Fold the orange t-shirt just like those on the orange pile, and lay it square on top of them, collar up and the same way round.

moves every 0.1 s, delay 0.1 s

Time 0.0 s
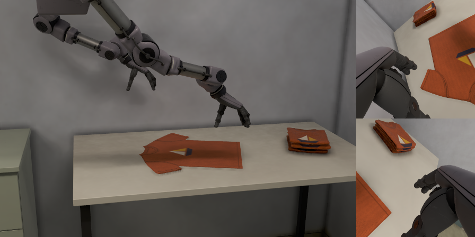C516 R551634683500600500598500521096t515488623i526605624m505606625r484606622l460602603e469554627 L455617767500600500402500479096t515512623i526395624m505394625r484394622l460398603e356540754

hold
B502499501
B508496504
B516492508
B525487511
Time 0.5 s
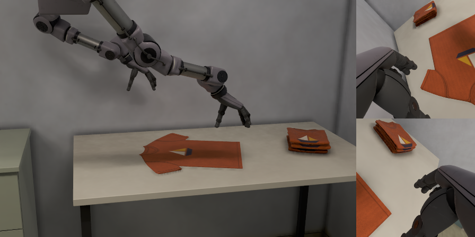C516 R552634683500600500598500522096t515488623i526605624m505606625r484606622l460602603e470554627 L456617767500600500402500478096t515512623i526395624m505394625r484394622l460398603e357540753

B532483515
B539480519
B546477522
B552474524
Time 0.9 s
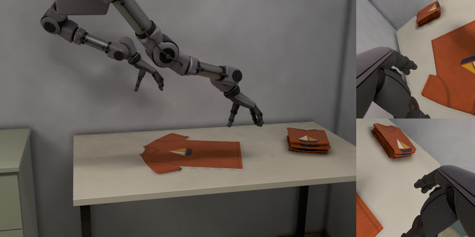C516 R566634686500600500596500526096t515488623i526605624m505606625r484606622l460602603e485554627 L466617765500600500404500474096t515512623i526395624m505394625r484394622l460398603e366540748

B556472526
B560470528
B562469529
B564468530
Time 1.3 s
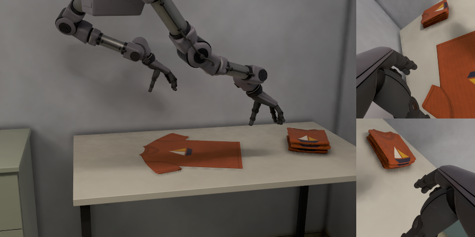C516 R589634693500600500594500534096t515488623i526605624m505606625r484606622l460602603e511554627 L483617763500600500406500466096t515512623i526395624m505394625r484394622l460398603e383540739

B564468530
B563469530
B561470529
B559471528
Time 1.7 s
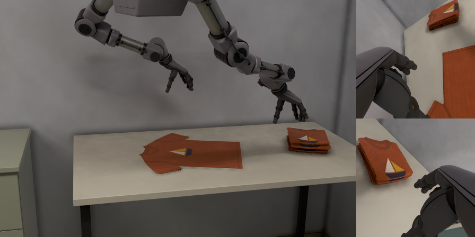C516 R613634702500600500591500542096t515488623i526605624m505606625r484606622l460602603e542554629 L502617763500600500409500458096t515512623i526395624m505394625r484394622l460398603e405540729

B554473526
B549476523
B543478520
B537481518
